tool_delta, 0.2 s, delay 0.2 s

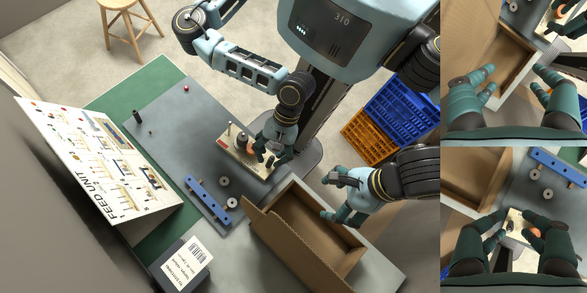R 145 709 277, -11 93 -35, -95 0 32, 26, tips 19 -21 131, 19 21 131, -19 21 131, -19 -22 131. L 253 600 136, -24 97 5, 19 0 98, 58, tips 19 37 131, 19 -37 131, -19 -38 131, -19 38 131. Base. Camera 847, 1 92 40, 100 -1 0

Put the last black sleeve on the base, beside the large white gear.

R504576476492499518501t500500500i500500500m500500500r500500500 L501500500500500500501t500500500i500500500m500501500 B500500500
